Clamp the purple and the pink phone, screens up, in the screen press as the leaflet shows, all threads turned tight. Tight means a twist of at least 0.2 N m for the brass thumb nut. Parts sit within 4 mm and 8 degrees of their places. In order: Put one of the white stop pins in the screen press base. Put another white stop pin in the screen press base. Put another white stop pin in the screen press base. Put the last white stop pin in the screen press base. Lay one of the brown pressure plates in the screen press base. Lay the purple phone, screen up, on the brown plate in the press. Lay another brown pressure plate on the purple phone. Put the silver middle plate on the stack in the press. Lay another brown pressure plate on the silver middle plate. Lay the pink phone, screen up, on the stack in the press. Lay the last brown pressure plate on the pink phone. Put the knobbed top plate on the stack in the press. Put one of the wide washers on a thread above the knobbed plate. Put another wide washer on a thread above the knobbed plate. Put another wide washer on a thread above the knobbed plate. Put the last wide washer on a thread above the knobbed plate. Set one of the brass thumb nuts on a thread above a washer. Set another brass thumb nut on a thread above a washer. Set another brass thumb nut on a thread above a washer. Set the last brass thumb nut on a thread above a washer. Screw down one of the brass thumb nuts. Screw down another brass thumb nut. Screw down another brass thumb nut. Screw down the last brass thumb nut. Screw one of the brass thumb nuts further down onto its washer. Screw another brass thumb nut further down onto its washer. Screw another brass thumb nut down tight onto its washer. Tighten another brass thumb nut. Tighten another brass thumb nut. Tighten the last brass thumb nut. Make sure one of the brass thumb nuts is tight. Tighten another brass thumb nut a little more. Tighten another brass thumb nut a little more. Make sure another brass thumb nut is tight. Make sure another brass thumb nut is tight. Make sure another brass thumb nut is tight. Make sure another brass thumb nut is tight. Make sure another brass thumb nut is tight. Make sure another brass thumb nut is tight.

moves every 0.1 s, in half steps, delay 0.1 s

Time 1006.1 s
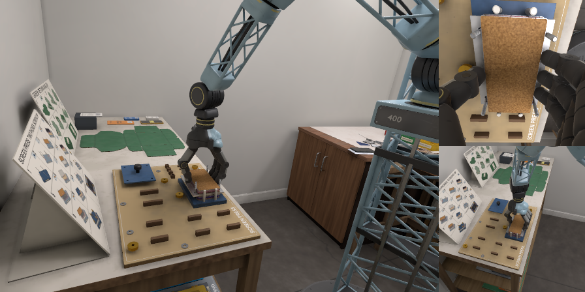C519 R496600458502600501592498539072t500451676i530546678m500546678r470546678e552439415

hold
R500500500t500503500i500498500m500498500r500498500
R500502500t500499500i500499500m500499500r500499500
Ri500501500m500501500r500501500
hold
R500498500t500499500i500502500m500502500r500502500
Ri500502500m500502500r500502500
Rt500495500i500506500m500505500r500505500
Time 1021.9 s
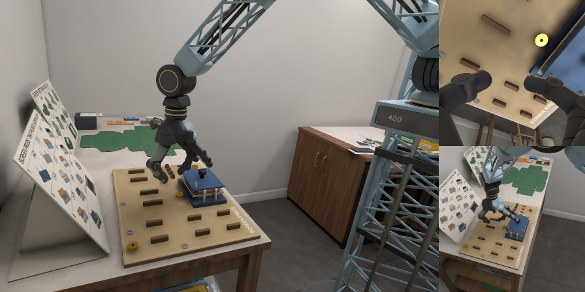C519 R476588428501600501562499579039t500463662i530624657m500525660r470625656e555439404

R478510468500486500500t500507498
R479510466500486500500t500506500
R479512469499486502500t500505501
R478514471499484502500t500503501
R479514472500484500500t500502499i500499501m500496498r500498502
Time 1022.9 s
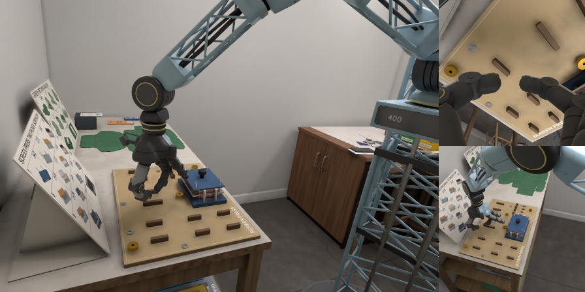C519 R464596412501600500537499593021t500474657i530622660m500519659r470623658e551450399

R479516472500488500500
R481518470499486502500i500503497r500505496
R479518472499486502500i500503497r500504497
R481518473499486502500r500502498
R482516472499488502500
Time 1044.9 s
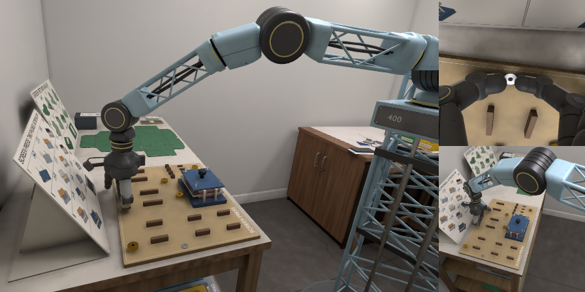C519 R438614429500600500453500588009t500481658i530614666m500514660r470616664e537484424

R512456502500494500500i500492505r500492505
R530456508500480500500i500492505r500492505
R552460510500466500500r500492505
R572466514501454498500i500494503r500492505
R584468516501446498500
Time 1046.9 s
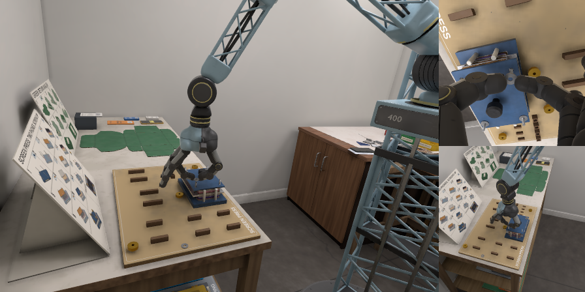C519 R492595440500600500401500486009t500481658i530601673m500514660r470600674e555429443

R500506500
R500508500
R500506500
R500508500
R500510500
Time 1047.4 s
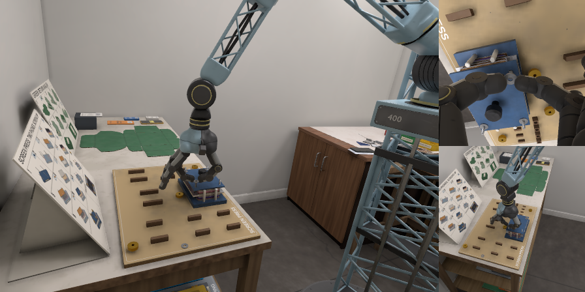C519 R492597440500600500401500486009t500481658i530601673m500514660r470600674e554430442

R500512500
R500512500
R500512500
R500510500
R500506500
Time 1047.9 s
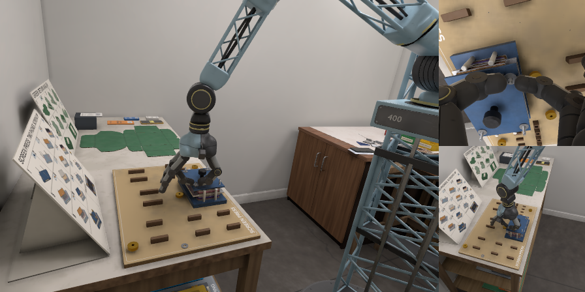C519 R492600440500600500401500486009t500481658i530601673m500514660r470600674e553432442

hold
hold
R501500498t500503498m500496498
R500502500t500501500m500499500
Rt500499500m500501500
hold
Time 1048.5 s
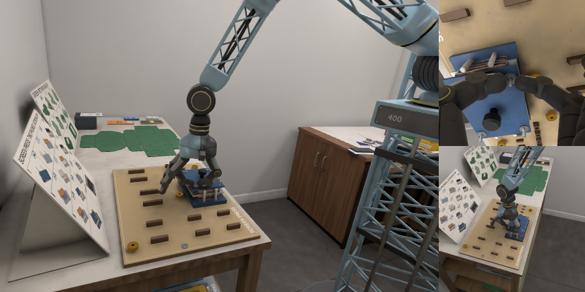C519 R492601440500600500401500486009t500481658i530601673m500514660r470600674e552433442

Rt500498500m500502500
Rt500496500i500510494m500505500r500510494
Rt500495500i500515490m500507500r500516490
Rt500497500i500516490r500516489
Ri500513491r500515489
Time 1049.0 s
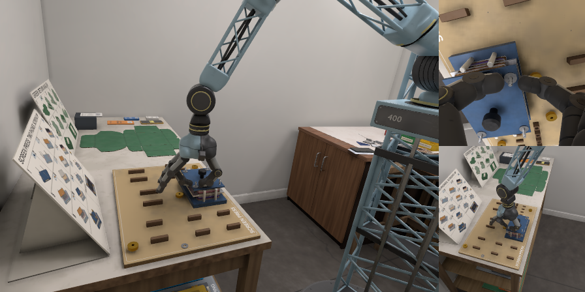C519 R492601440500600500401500486020t500477658i530613665m500520660r470613666e552433442

R501496498i500509493r500510492
R501482498i500507495r500507494
R500466497500498500500
R500458484500486500500
R502464467500474500500r500501499
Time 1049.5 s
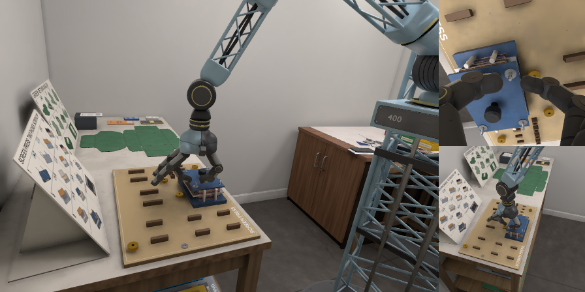C519 R492596439500600500401500484021t500476658i530623658m500521660r470624658e554430442

R499484452500466500500i500501499
R498504443500460500500
R497518432500450500500
R498524422500442500500
R499526415500438500500
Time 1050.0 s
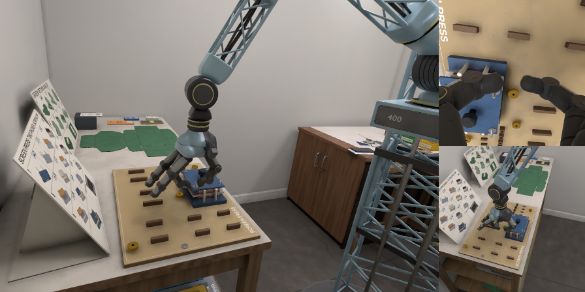C519 R491596422500600500418500443021t500476658i530624657m500521660r470624657e554430437

R497526414500438500500
R497526414500438500500
R497526414500438500500
R497526414499438502500
R499526418499438502500
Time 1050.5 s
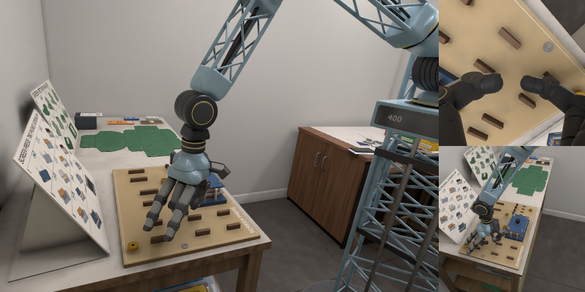C519 R491603399500600500463500407021t500476658i530625657m500521660r470624657e550439430

R499522428500446500500
R498520443500458500500
R500524463499474502500
R500526482499488502500
R501518493
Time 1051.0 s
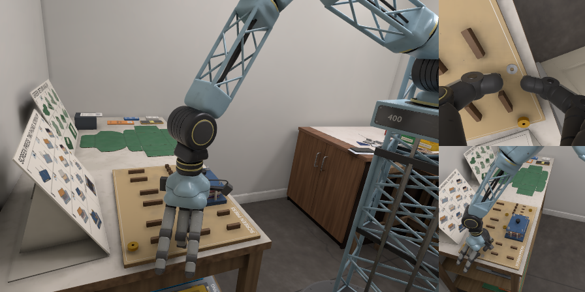C519 R490609386500600500496500400021t500476658i530625657m500521660r470624657e546446425

hold
R500500500500500500500
hold
hold
R500512503
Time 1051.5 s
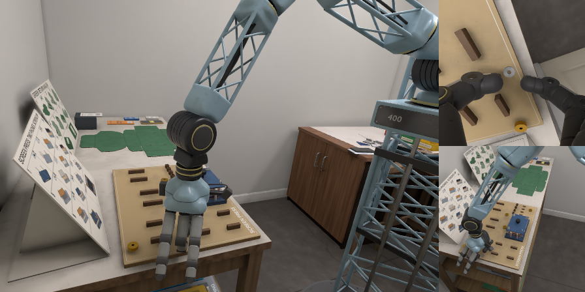C519 R490610386500600500497500400021t500476658i530625657m500521660r470624657e546447425

R500524506
R499528504
R499520502
R500510500
hold
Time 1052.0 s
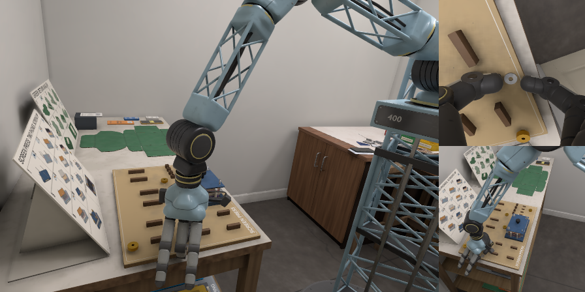C519 R490615386500600500497500400021t500476658i530625657m500521660r470624657e545451424

hold
Rt500503500m500497500
Rt500505500m500495500
hold
Rt500504500m500495500
Rt500504500m500495500
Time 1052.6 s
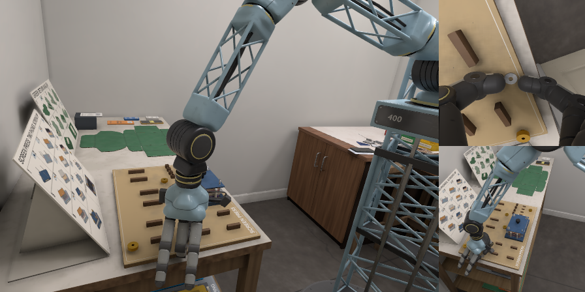C519 R490615386500600500497500400013t500480658i530625657m500517660r470624657e545451424

Rm500495500
Rt500504500m500495500
Rt500499500m500499500
Rt500501499i500498502m500497498r500498502
Rt500502498i500493506m500495497r500495505
R502498501r500493506
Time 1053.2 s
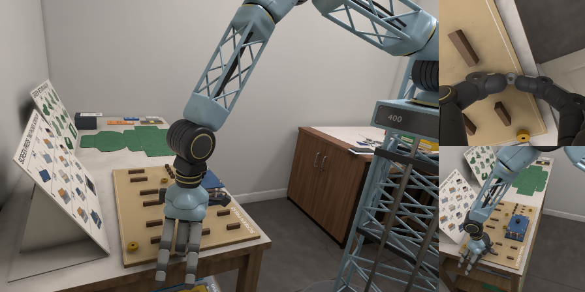C519 R490615386500600500497500400009t500481658i530624658m500514660r470624658e545451424

R502490501t500503499i500492506r500492506
R502478501t500504498i500492506r500492506
R500464503i500492506m500495498r500492506
R507458516i500492505r500492505
R514460539i500492505r500492505
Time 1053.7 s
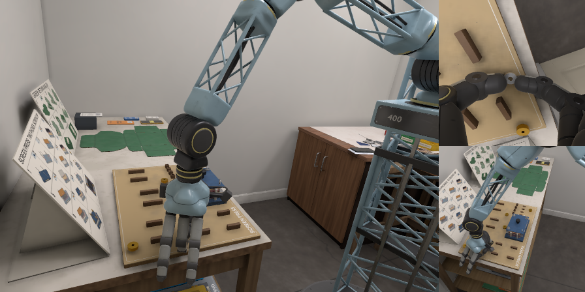C519 R491610387500600500497500400009t500481658i530612667m500514660r470612667e547445426

R519466558i500492505r500492505
R524472570i500492504r500492504
R529476583
R533474594
R535472601e523460575
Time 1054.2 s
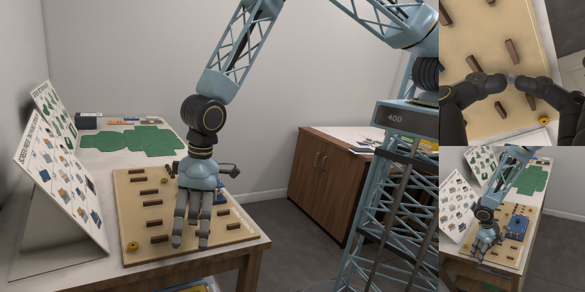C519 R497602405500600500497500400009t500481658i530600673m500514660r470600673e552434439

R535472604
R535472604
R536472602
R535472598
R530474591
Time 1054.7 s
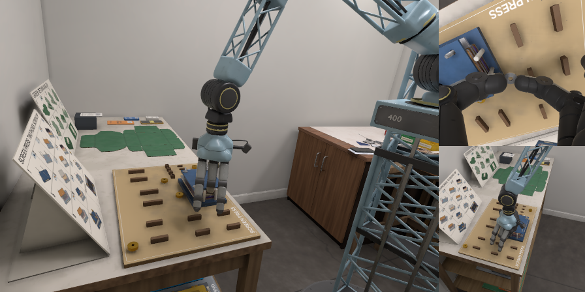C519 R506594432500600500497500400009t500481658i530600673m500514660r470600673e560423458

R524482576
R519494555
R511508533
R504524514
R500526503
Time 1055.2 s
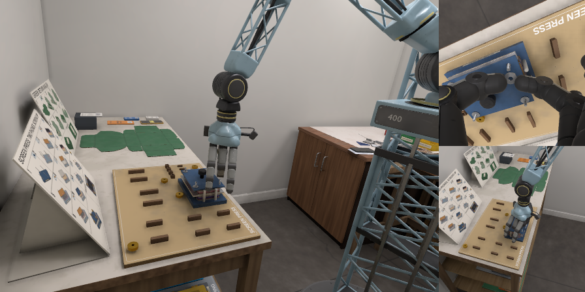C519 R511592448500600500497500400009t500481658i530600673m500514660r470600673e563422467

R501514498
hold
hold
hold
R498504499
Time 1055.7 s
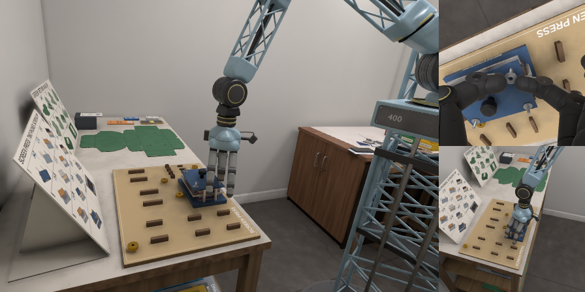C519 R511595448500600500497500400009t500481658i530600673m500514660r470600673e562423466

R498506499
R498508499
R500508500
R500508500
R500510500
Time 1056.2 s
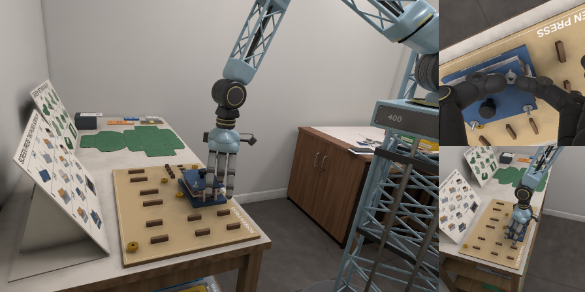C519 R511597448500600500497500400009t500481658i530600673m500514660r470600673e561424466

R500512500
R500512500
R500510500
R500510500
hold
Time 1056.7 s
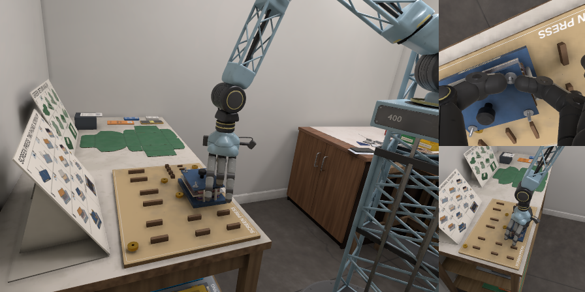C519 R511600448500600500497500400009t500481658i530600673m500514660r470600673e559427465

R500502500
hold
Rt500503499m500494497
Rt500502499m500495497
R502502501t500501499m500498499
Rt500500499m500501500
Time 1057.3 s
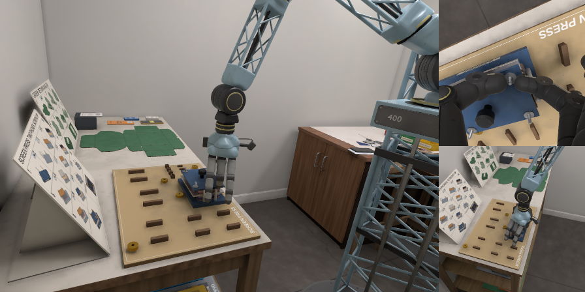C519 R511600448500600500497500400009t500481658i530600673m500513660r470600673e559427465

Rt500499500
Rm500502500
Rt500497500i500506497m500504500r500506497
Rt500494500i500515491m500507500r500515491
Rt500495500i500518489r500518489
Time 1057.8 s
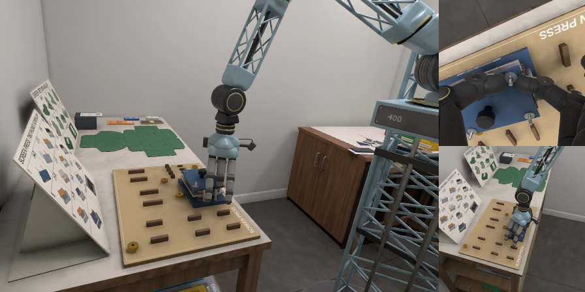C519 R511601448500600500497500400012t500480658i530601673m500515660r470601673e559427465

Rt500497500i500517489r500517489
Rr500510492
R500496500i500506495r500507495
R498478499t500497500i500503497m500504500
R498460496500502500500t500494500m500506500
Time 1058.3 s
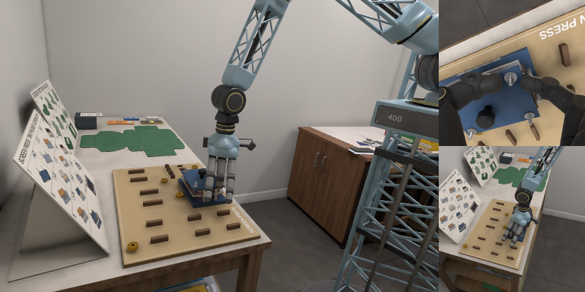C519 R511600448500600500497500400022t500476658i530622659m500521660r470622659e560426465

R489456485500516500500r500502499
R478464471500532500500t500496500i500501499
R467484456500544500500
R462504449500552500500
R459516444500562500500
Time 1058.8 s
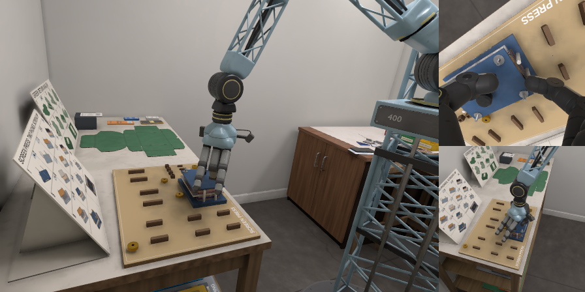C519 R506592441500600500471500404033t500470658i530624657m500527660r470623658e560423457

R453516438500568500500r500502498
R451516434500568500500
R451518434500568500500
R452518436500568500500r500503497
R452518436499568502500
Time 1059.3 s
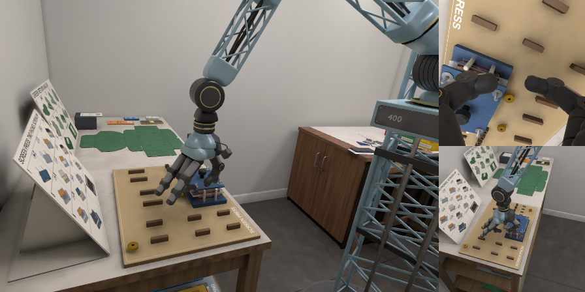C519 R493597424501600500420501440034t500470658i530624657m500527660r470623659e553431437

R451516434500568503500
R451516434502568501500
R451516434500568500500
R451518437499568502500
R451518437500568503500
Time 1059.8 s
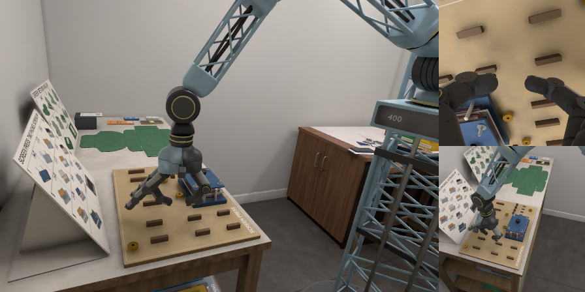C519 R481601408501600500400501494034t500470658i530624657m500527660r470622659e550439420

R451516434502568501500
R452516433502568501500
R452518436500568503500
R453518438499566502500
R456516444499562502500
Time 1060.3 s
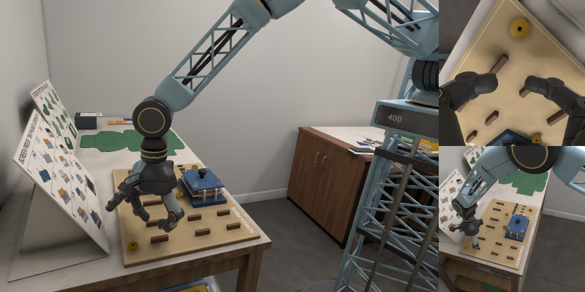C519 R468605391501600500417501556034t500470658i530624657m500527660r470622659e549454401

R465512455500548503500
R478508468500534503500
R489502482
R494502498499504502500
R499500502
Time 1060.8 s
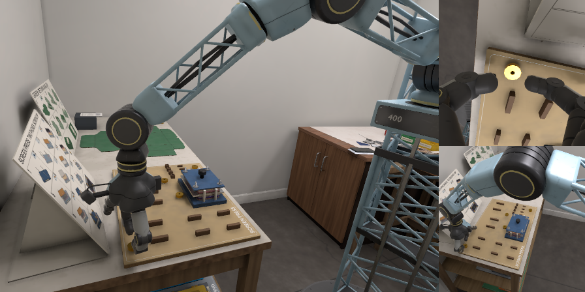C519 R460608380500600500445500583034t500470658i530624657m500527660r470622659e549466392

R502500501500500500500
hold
hold
R500516503
R500532503
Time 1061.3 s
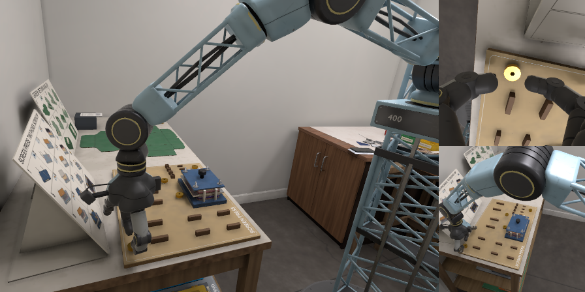C519 R460609381500600500445500584034t500470658i530624657m500527660r470622659e548466392

R502536501
R500528500
R500514500
hold
Rm500501500
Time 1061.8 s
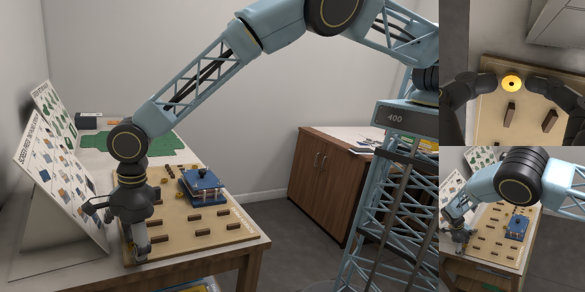C519 R460615381500600500445500584034t500470658i530624657m500527660r470622659e547471392

hold
Rt500502500m500499500r500502498
Rt500506500m500495500
Rt500505500
Rt500504500
Rt500503500m500495500
hold
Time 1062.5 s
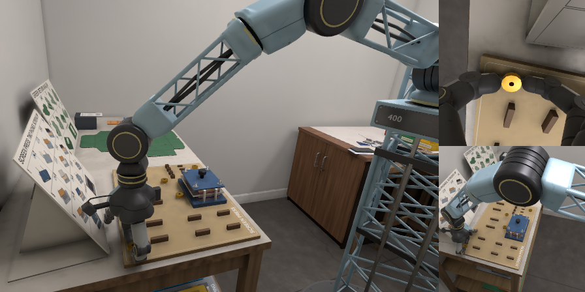C519 R460615381500600500445500584024t500475658i530624657m500522660r470622660e547471392

Rt500498500m500500501
Rt500500499i500498502m500498499r500502498
R500500500t500501499i500493506m500496498r500498502
R500494500r500495504
R500484500t500503499i500492506m500495498r500493505
R503468503i500492506r500493505
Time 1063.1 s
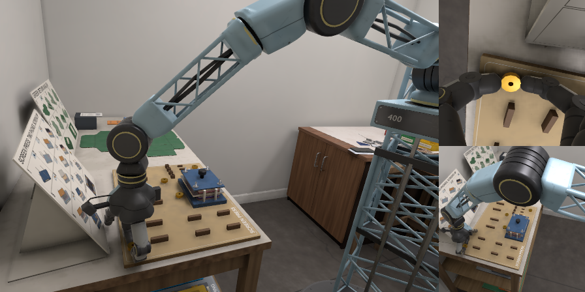C519 R460615381500600500445500584023t500474658i530619662m500520660r470618663e548470392

R505456510500498500500i500492506r500493505
R514456527500494500500t500503499i500492505r500492505
R525464548500490500500i500492505r500492505
R535472564500488500500i500492505
R540474573500484500500t500503499i500492504r500494503
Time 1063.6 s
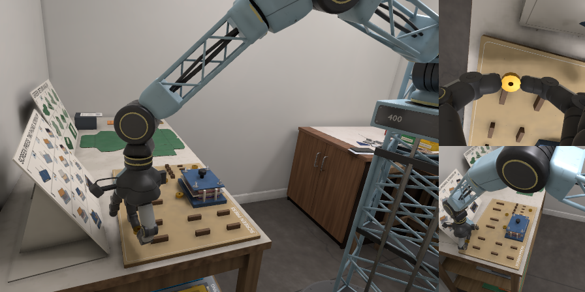C519 R464605388499600500441500580022t500475658i530607670m500520659r470607670e550456397

R545476583501482498500
R549474594501480498500r500495502e507436566
R552472599501480498500e509436573
R553470598500480497500e511440570
R553472595500480497500
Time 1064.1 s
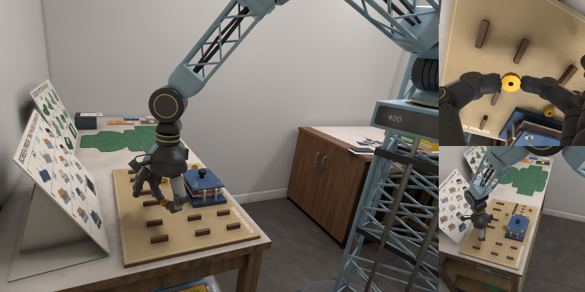C519 R475599410499600500429499570022t500475658i530600673m500520659r470600673e551442410

R552472597501480498500
R549474594500482500500
R545476583498484499500
R535486564500488497500
R523496544501490498500
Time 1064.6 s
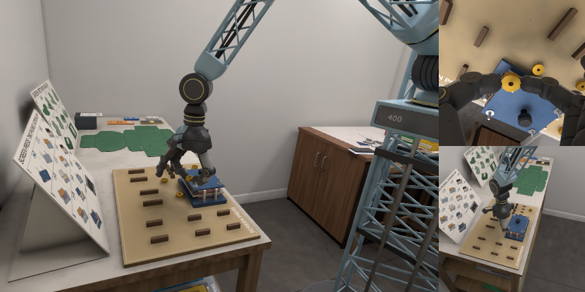C519 R489592434499600499417500556022t500475658i530600673m500520659r470600673e556428429

R510514522
R503526508
R500520503
R500506500
hold
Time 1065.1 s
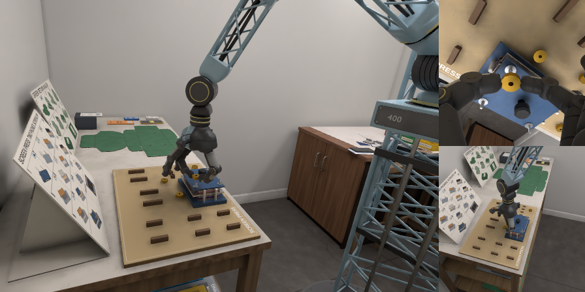C519 R492595440500600500415500552022t500475658i530600673m500520659r470600673e555429433

hold
R500504500
R501508498
R501508498
R500506500
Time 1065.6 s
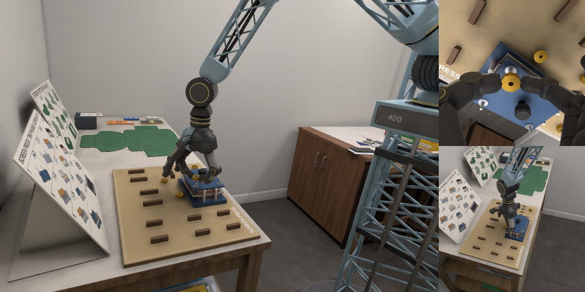C519 R492596440500600500415500553022t500475658i530600673m500520659r470600673e555429433

R500508500
R500510500
R500510500
R500508500
R502508501
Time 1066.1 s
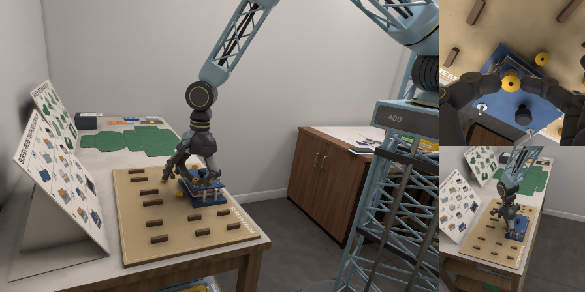C519 R492598440500600500415500553022t500475658i530600673m500520659r470600673e553431433

R502508501
hold
hold
hold
R500500500t500502499m500498499
R500502500t500501500m500499500
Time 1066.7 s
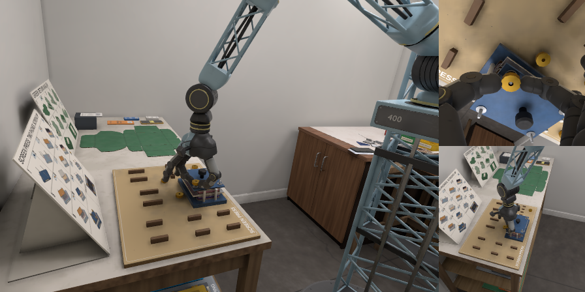C519 R492600440500600500415500553022t500475658i530600673m500520659r470600673e553432433

Rt500499500m500501500
hold
Rt500498500m500501500
Rt500498500m500501500
Rt500494500m500505499
Rt500495500m500504500
Rt500497500i500509495m500504500r500509495
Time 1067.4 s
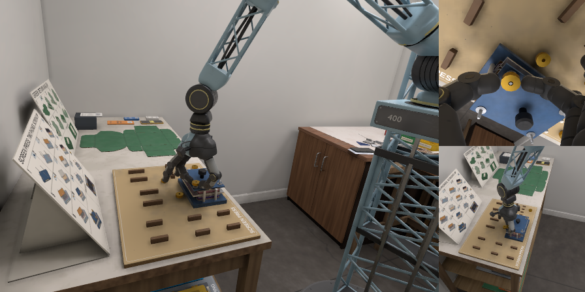C519 R492600440500600500415500553029t500471658i530600673m500524659r470600673e553432433

R500496500t500499500i500514492r500514492
R500478500t500501500i500515491m500502500r500515491
R497460500500504500500i500513491r500513491
R481460507500520500500i500511492r500511492
R463474513500536500500i500509493r500509493
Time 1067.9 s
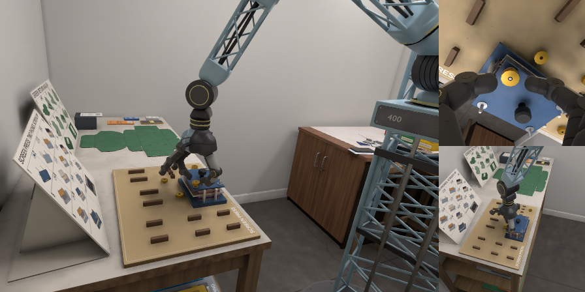C519 R491594441500600500417500555034t500470658i530617663m500527660r470617663e555428432

R450500518500546497500
R448524521498548499500
R459550517500538500500i500502499
R474566509502524501500r500501499
R489564504
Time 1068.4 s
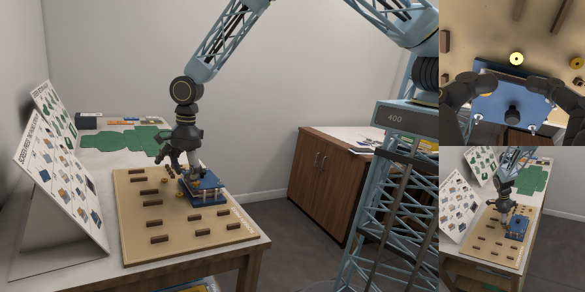C519 R480600445501600500443501582034t500470658i530625657m500527660r470624658e548441429

R497550500500502503500
R502528501
hold
hold
hold
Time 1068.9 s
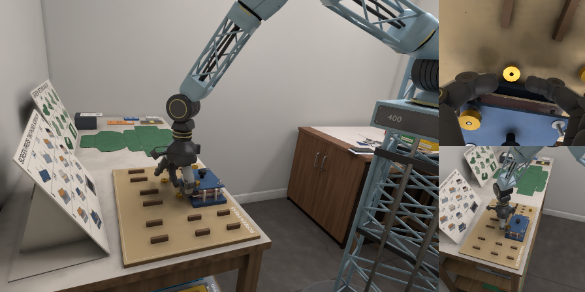C519 R479609445500600500445500584034t500470658i530624658m500527660r470624657e546446430

R500516500
R499532502
R500536503
R500526500
R503514500
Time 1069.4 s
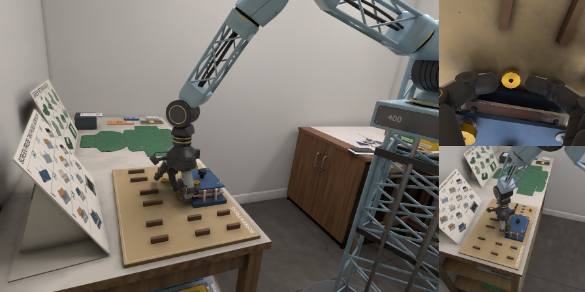C519 R478614446500600500445500584034t500470658i530624658m500527660r470624657e544450430

hold
R500502500
Rr500498502
Rt500502500m500499500
Rt500505500m500495500
Rt500508500m500492500
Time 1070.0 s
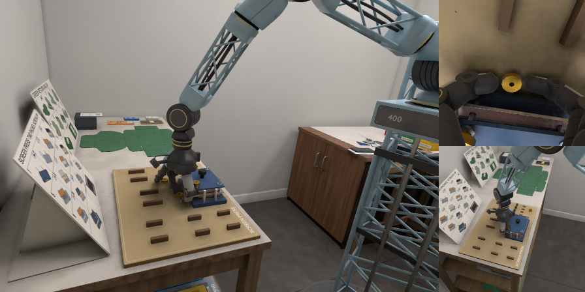C519 R479615445500600501445499584033t500471658i530623658m500527660r470626655e544451430

Rt500501500m500499500
R500502500498500499500t500502499i500498501m500497498r500495505
Rt500501499i500494505m500497498r500493506
R500500500i500492506
R500494500t500502499i500494504r500493506
